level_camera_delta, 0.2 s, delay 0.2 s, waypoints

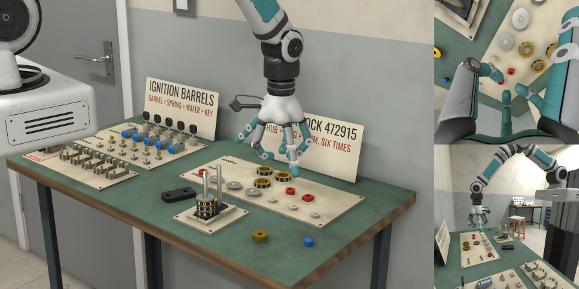R 130 500 1240, -1 100 0, 87 1 49, 30, tips 0 -22 132, 111 -36 130, 14 19 132, -13 18 132, -109 -35 132. Base. Camera 593, -1 35 94, 100 1 0

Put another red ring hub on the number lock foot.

R515563512500501499501t500498501i502499499m500500501r500500501l498499498 B501500500
